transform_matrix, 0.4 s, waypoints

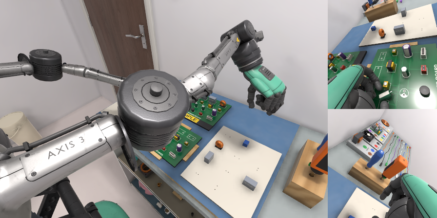R 665 -351 209, 0 0 -100, -1 -100 0, 21, tips 15 21 124, 15 71 125, 7 44 74, -10 40 66, -21 39 59. L 533 -56 21, -17 -12 -98, -58 81 0, 12, tips 18 -28 107, 18 -66 108, 6 -43 74, -10 -40 66, -21 -39 58. Base. Camera 216 -425 551, 51 57 -64, 69 -72 -10
right matrix: 1.000 -0.011 -0.001 0.665 -0.011 -1.000 0.001 -0.351 -0.001 -0.001 -1.000 0.209; gripper: 0.021; thumb: 0.015 0.021 0.124; index: 0.015 0.071 0.125; middle: 0.007 0.044 0.074; ring: -0.010 0.040 0.066; little: -0.021 0.039 0.059
left matrix: -0.797 -0.581 -0.165 0.533 -0.569 0.814 -0.120 -0.056 0.204 -0.001 -0.979 0.021; gripper: 0.012; thumb: 0.018 -0.028 0.107; index: 0.018 -0.066 0.108; middle: 0.006 -0.043 0.074; ring: -0.010 -0.040 0.066; little: -0.021 -0.039 0.058
base: 0.000 0.000 0.000

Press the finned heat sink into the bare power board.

right matrix: 1.000 -0.011 -0.002 0.666 -0.011 -1.000 0.001 -0.351 -0.002 -0.001 -1.000 0.209; thumb: 0.015 0.022 0.124; ring: -0.010 0.040 0.065
left matrix: -0.811 -0.573 -0.118 0.532 -0.567 0.819 -0.086 -0.054 0.147 -0.003 -0.989 0.021; gripper: 0.011; middle: 0.006 -0.044 0.073; ring: -0.010 -0.040 0.065; little: -0.021 -0.038 0.061
